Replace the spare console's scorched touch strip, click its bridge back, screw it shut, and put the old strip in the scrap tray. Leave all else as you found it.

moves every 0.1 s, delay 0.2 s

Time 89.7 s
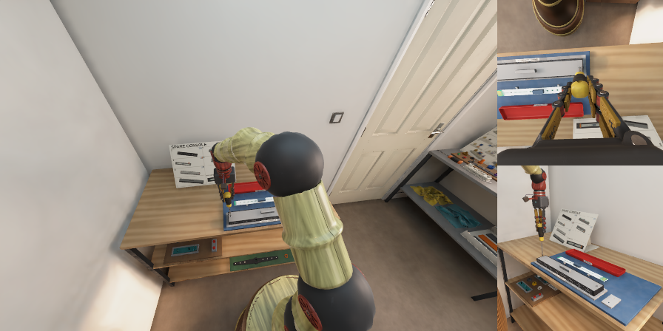C543 R471671377500600500405500467030e515549298

R499501494500441500500
R501501494500442500500
R502501494499442500500
R503501495499442500500
R503501495499441500500
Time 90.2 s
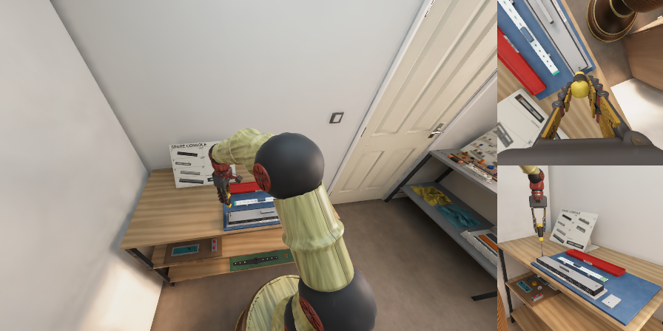C542 R470671375500600500485500401030e516548297

R504501495500441500500
R505501495500442500500
R506501497500442500500
R506501498500442500500
R506501499500442500500
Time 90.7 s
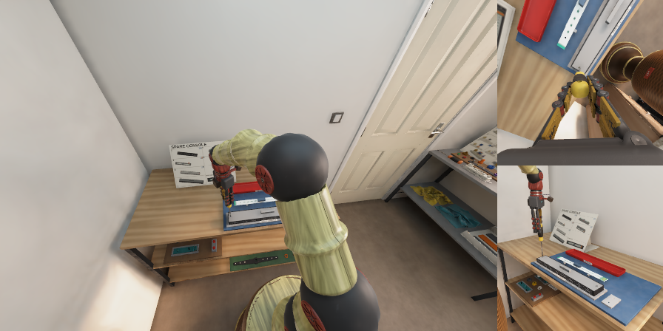C542 R471671373500600500581500441030e516547295

R506501500500445500500
R505501500500465500500
R503501499
hold
hold
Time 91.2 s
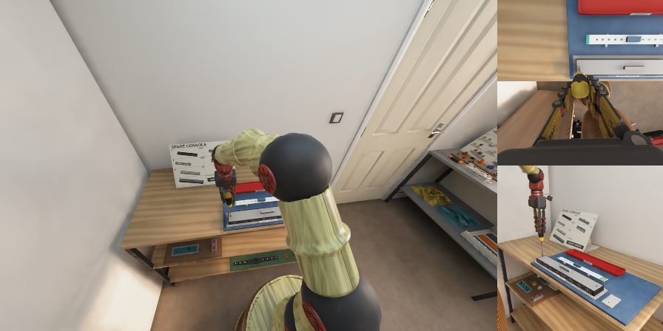C542 R473671373500600500598500522030e517547295

R502501499500502500500
R502500499500505500500
R502497499500507500500
R501493499500508499500
R502486499500506499500
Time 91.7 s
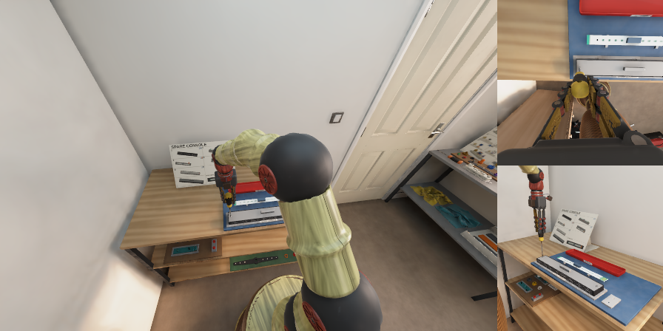C543 R473671373500600500599500517030e517547295

R504480500501506499500
R509479503502513500500
R515483507502523500500
R522490512503536500500
R527496517505546499500
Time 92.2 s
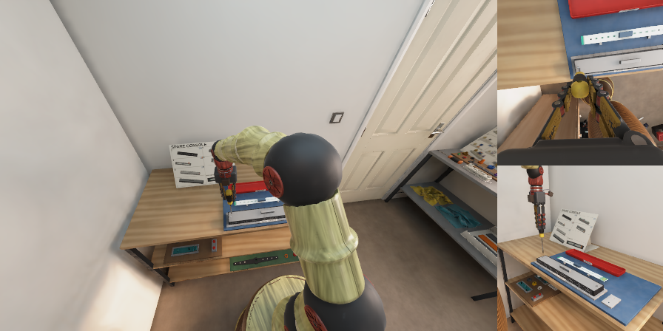C543 R476664374501600501600499497030e520545291

R528500521505550497500
R526501524504552496500
R525501528504553495500
R526501531503553495500
R528501535502552494500
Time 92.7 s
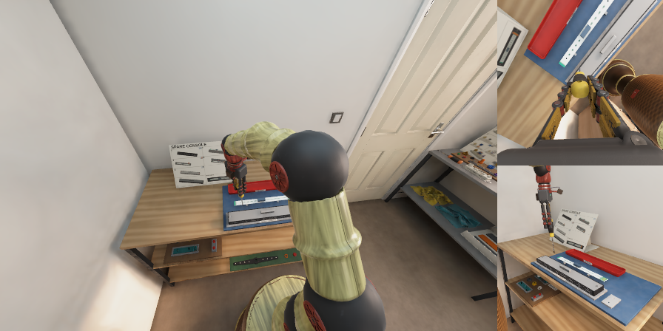C542 R489663385508600505560499420030e521547297

R531502538501552494500
R534502541501553494500
R538502544500553494500
R543502544499552495500
R548503544498552495500
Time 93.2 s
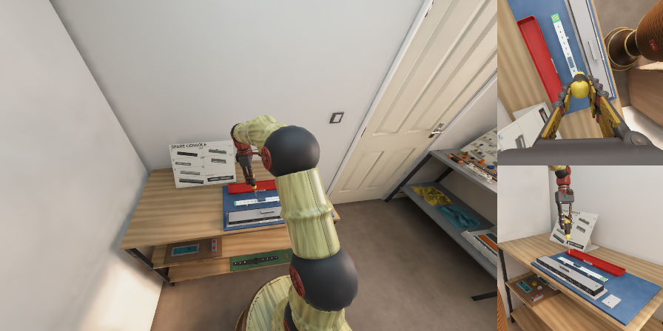C543 R505664405518598492466499406030e521558320

R553502543497552496500
R558503540497552497500
R563503536496552498500
R566503531496553499500
R568503525496553500500
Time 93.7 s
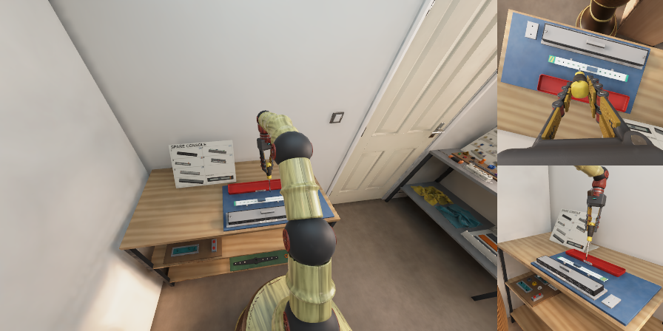C543 R533666428506596471403499477030e536581347

R568503519496552501500
R568503511496552502500
R566503504497553503500
R562503497498553504500
R558502491498552504500
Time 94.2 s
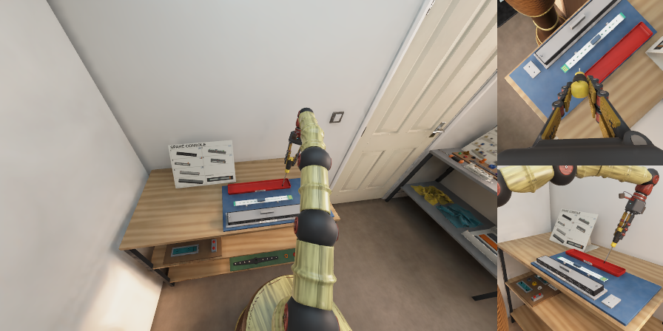C543 R569669440473592472428500569030e565601355

R552502486499552504500
R545502484501553504500
R535502482502552504500
R528501482502551504500
R519502483502551503500
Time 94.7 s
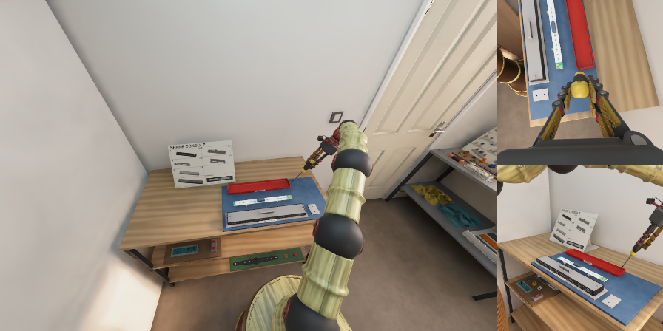C543 R597672435454588509519500598030e580583336

R512503485503552503500
R504505490503550502500
R499506494503547501500
R496512498503536500500
R495518500502523500500
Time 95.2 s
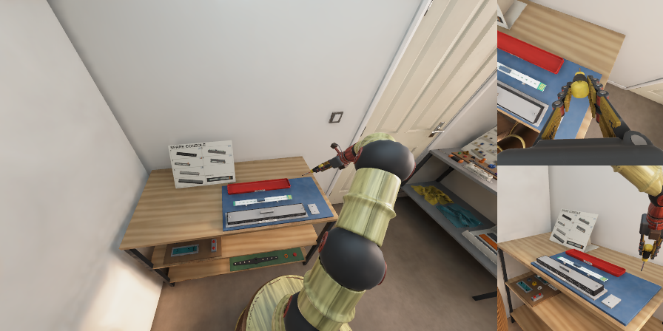C543 R606675430477584550591500542030e572563317

R497524499501511500500
R499525497500503499500
R500523492497500499500
R500520488494500499500
R500518484491500499500
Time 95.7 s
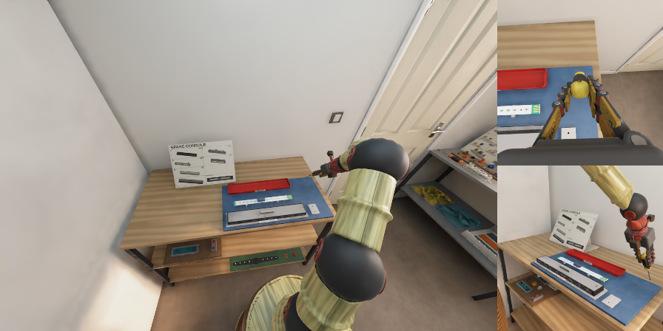C543 R605688429493583555599500513030e570566318

R500524481486500498500
R500525484485500498500
R500527486485500498500
R500518491490500498500
hold
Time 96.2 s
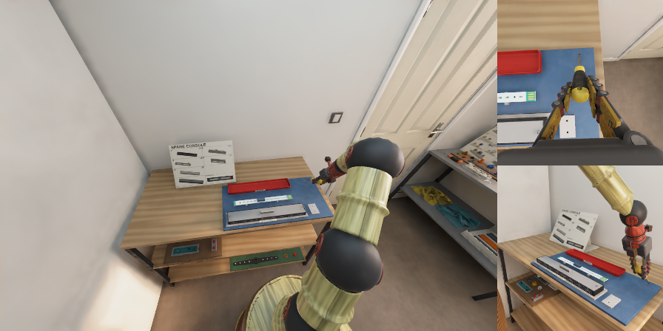C542 R606698423495592540599500512031e572568325

hold
hold
hold
hold
R499498499
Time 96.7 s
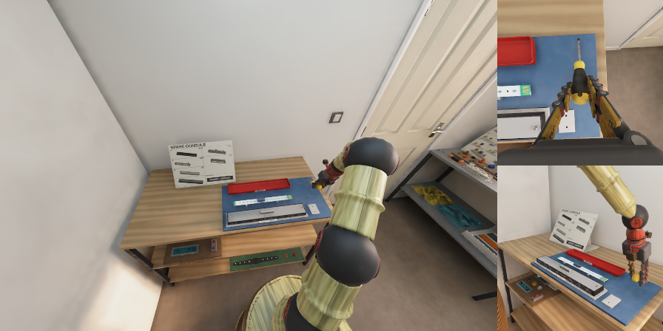C543 R606701420496594534599499513031e572568325

R498498498
hold
hold
R499497499
hold
R500502497498500500500
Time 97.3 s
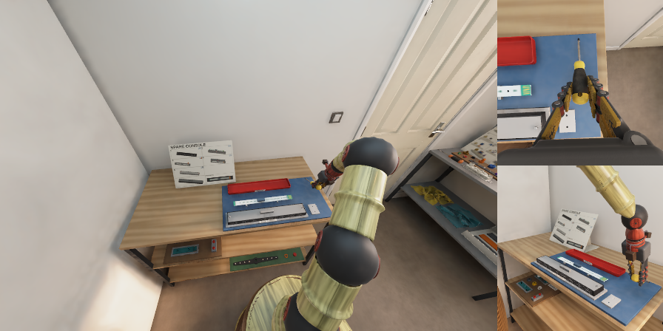C543 R606701420496594534599499512031e571568325

R500512493493500500500
R500522489488500499500
R500526490486500498500
R500524493487500498500
R500523494488500498500
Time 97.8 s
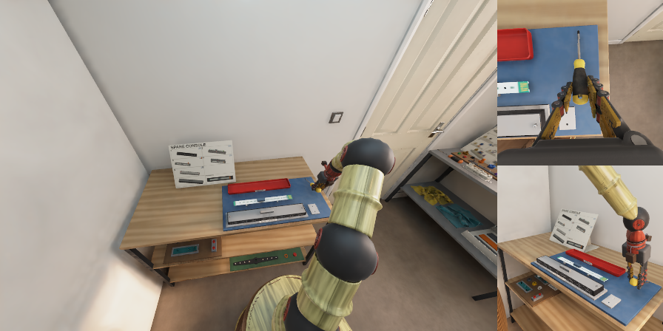C543 R606707418497597524599500513031e573573331

R500519494490499498500
R499514495492499498500
R499508496495500499518
hold
hold
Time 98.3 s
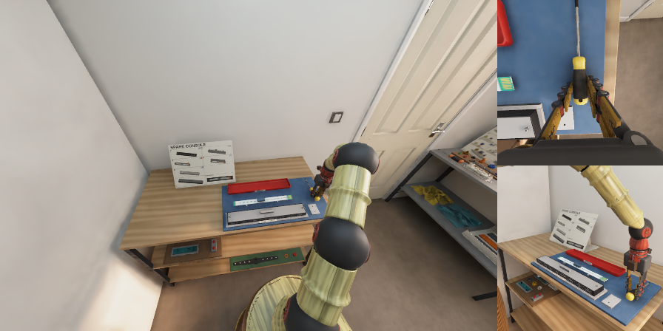C543 R606717416500600507599499513031e573581337

hold
R499504497497500500500
hold
hold
hold
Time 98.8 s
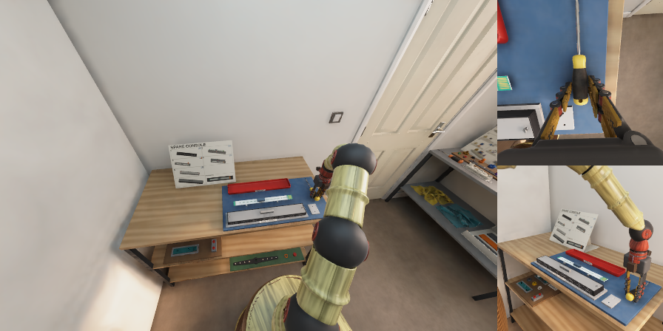C543 R606719415499600505599500513044e573582338

hold
hold
hold
R499493499
R499486498
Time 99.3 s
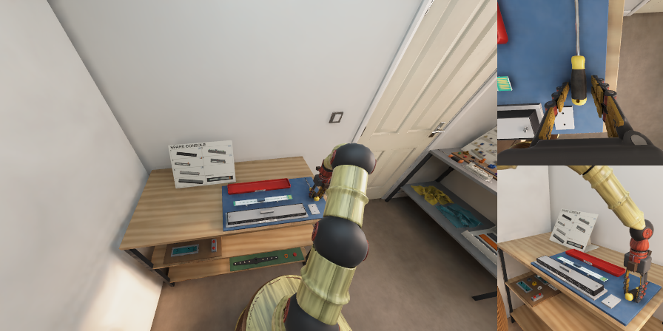C543 R606719415500600505599500513050e573582338

R496477497500498500500
R490472495500495500484
R477474490500488500500
R464479484499480500500
R453485479499474500500
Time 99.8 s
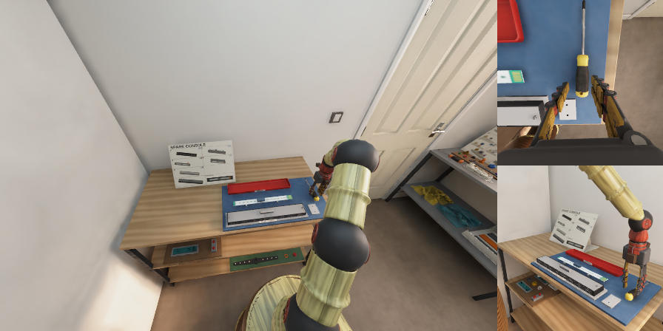C543 R601708413499600505598499522049e569574333

R447488478499471500500
R445490476498470500500
R445490476498469500500
R444490476499469500500
R444490476499469500500
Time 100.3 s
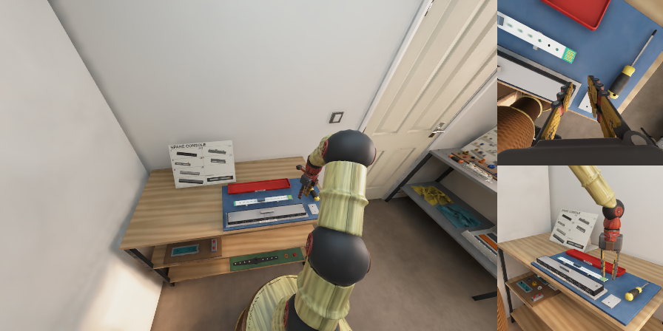C543 R574702402499600503573499569034e555562325

R444489476499469500500
R445490476498469500500
R445490476498470500500
R445491477499470500500
R451494479500473501500
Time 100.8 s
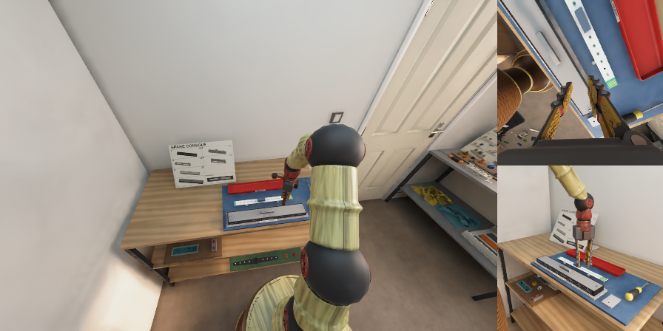C543 R544698390500600501523499597034e540554315

R459498482499477501500
R473506488499485501500
R486513494499492501500
R495513498
R499508500
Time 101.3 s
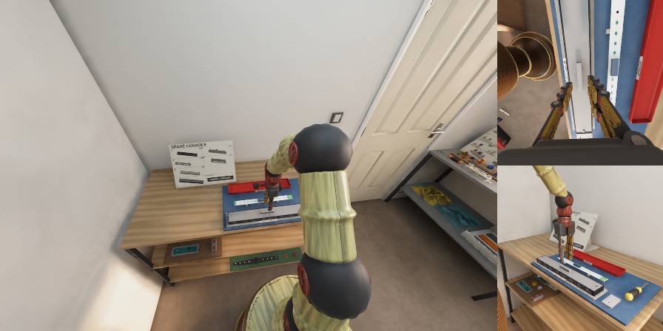C543 R526699382500600500487500599034e533552312

R501503499
R501500498501500500500
hold
hold
hold
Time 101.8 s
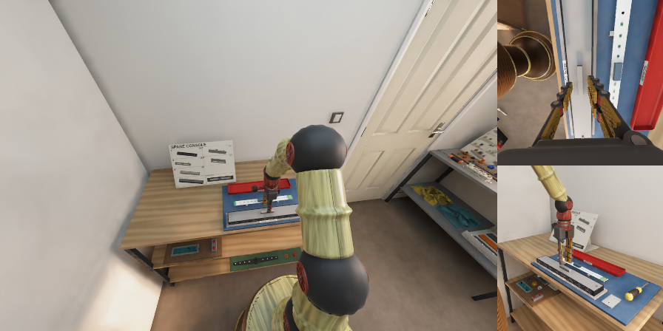C543 R525702382500600501486499599034e532553313

hold
hold
R500503500
R500508500
R500514500
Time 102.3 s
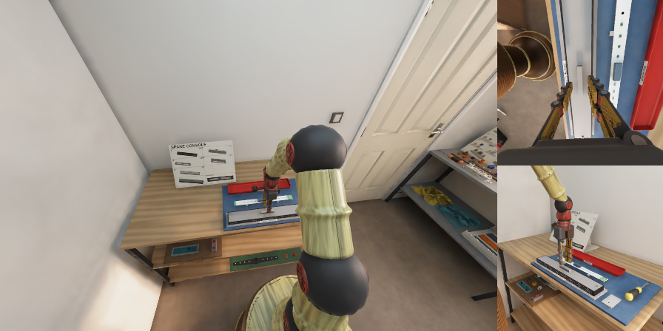C543 R525703382500600501487499599034e532554314

R501517499
R501514499
R500507499500500500500
hold
hold
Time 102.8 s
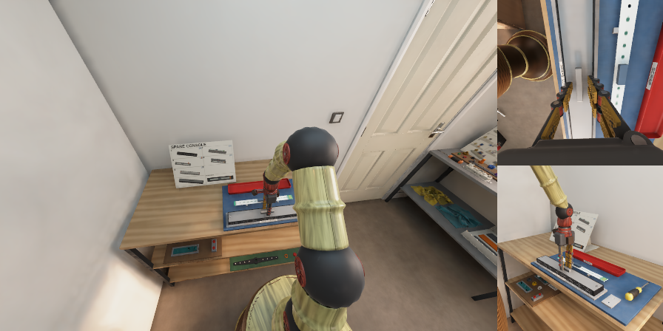C543 R525710382500600500487500599034e532558318

R500498499500500500466
hold
hold
hold
hold
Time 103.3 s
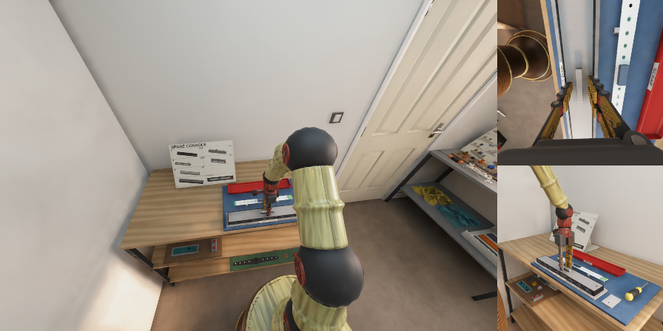C543 R525710382500600500487500599034e532558319

hold
hold
hold
hold
hold
